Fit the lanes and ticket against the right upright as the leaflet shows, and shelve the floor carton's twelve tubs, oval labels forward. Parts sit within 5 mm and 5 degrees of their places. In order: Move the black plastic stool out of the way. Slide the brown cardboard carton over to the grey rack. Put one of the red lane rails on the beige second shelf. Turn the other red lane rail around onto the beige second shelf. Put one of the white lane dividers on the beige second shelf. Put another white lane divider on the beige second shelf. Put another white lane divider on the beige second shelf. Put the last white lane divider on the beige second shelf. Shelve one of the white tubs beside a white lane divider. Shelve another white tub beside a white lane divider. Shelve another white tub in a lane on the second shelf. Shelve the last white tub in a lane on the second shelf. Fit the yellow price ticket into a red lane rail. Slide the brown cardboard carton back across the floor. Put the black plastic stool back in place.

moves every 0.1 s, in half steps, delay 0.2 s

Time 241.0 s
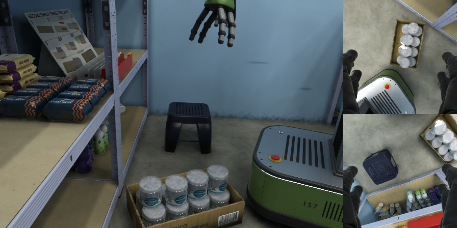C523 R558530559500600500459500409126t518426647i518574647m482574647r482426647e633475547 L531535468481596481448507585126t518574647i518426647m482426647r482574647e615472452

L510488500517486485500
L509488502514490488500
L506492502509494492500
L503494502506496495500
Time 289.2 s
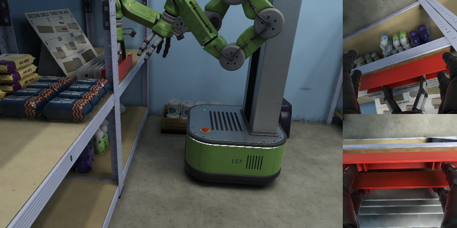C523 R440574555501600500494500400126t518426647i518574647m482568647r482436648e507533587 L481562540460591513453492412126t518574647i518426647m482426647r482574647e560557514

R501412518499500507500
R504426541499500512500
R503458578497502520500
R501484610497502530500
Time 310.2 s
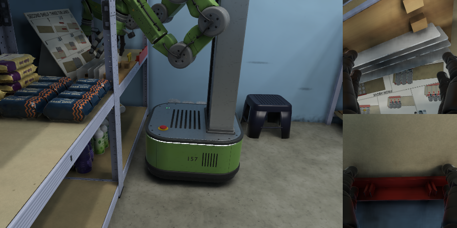C523 R367584677479598502494500400126t518426647i518574647m482581644r482420644e450536645 L433562543460591512453491412126t518574647i518426647m482426647r482574647e512557517

R523418477502494504500t500511500i500489500m500483502r500517502
R546436457504486505500t500509500i500489500m500489500r500513501
R572458434505476506500t500506500i500489500m500490500r500512500
R591476416508470506500i500489500m500489500r500512500
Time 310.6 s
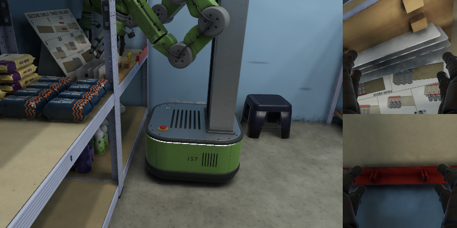C523 R369573675477597502495501400112t518436647i518564647m482564647r482435647e450535645 L433562543460591512453491412126t518574647i518426647m482426647r482574647e512557517

R601486406508468506500t500504500i500489500m500489500r500511500
R601484403508468506500t500506500i500489500m500490500r500511500
R596484403508468506500t500508500i500489500m500489500r500512500
R593486400509466505500t500509500i500489500m500489500r500511500
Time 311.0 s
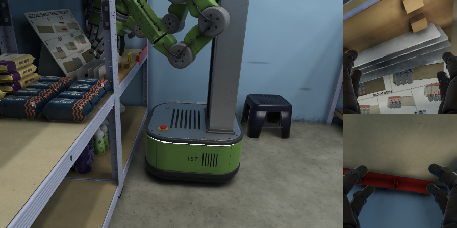C523 R386566659470595503515507401093t518442647i518551647m482552647r482449647e466547635 L433562543460591512453492412126t518574647i518426647m482426647r482574647e512557517

R579488392512462501500t500509500i500489500m500489500r500512500
R562490381514458498500t500509500i500488500m500488500r500512500
R540494371515454491500t500509500i500488500m500488500r500512500
R519496365514450488500t500509500i500488500m500488500r500512500
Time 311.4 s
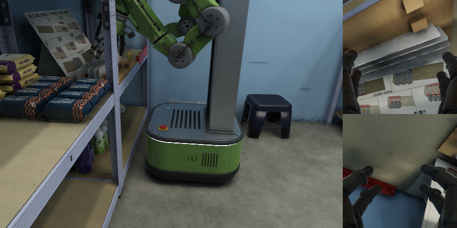C523 R405563638464593502537517409070t518453647i518539647m482540647r482462647e486553623 L433562543460591513453492412126t518574647i518426647m482426647r482574647e511557517

R499498365514448485500t500511500i500487500m500487500r500513500
R487500363514448485500t500512500i500487500m500487500r500513500
R479500364512448484500t500513499i500488499m500487499r500511499
R478500366511448483500t500513499i500494499m500493499r500506499
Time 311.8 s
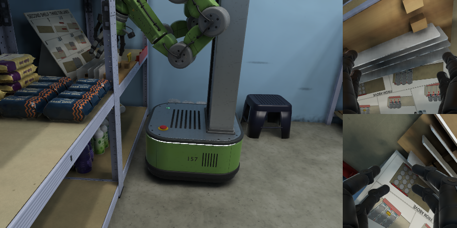C523 R410562611470595502567523430044t518464647i518525647m482526647r482476647e490548614 L433562543460591512453491412126t518574647i518426647m482426647r482574647e511557517

R478500366509448485500t500513500i500495500m500494500r500504500
R478500369505448486500t500507500i500499500m500499500r500501500
R480498386504454488500t500506498i500487496m500487496r500513496
R484498409502464491500t500502500i500499500m500499500r500501500
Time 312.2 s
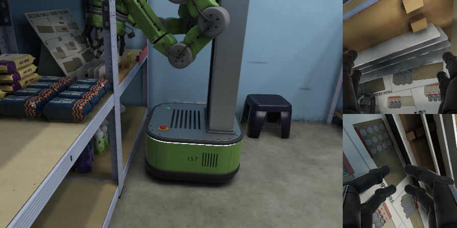C523 R406563582482598502591518462018t518480647i518514646m482515647r482486646e480539604 L433562542460591512453491412126t518574647i518426647m482426647r482574647e511557517

R489498436499474494500t500506498i500493497m500493497r500507497
R494498459500482497500t500514495i500485492m500484492r500515492
R498498480t500500501i500503501m500502501r500497501
Rt500497502i500508503m500506503r500493503
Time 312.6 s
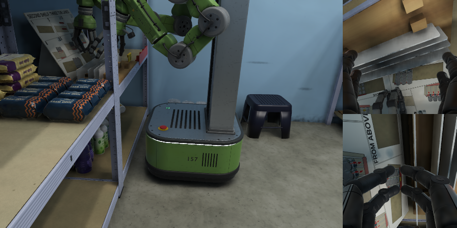C523 R403563562489599502599511488007t518486646i518509645m482509645r482492645e472532594 L433562542460591512453491412126t518574647i518426647m482426647r482574647e511557517

hold
Rm500504501
hold
hold
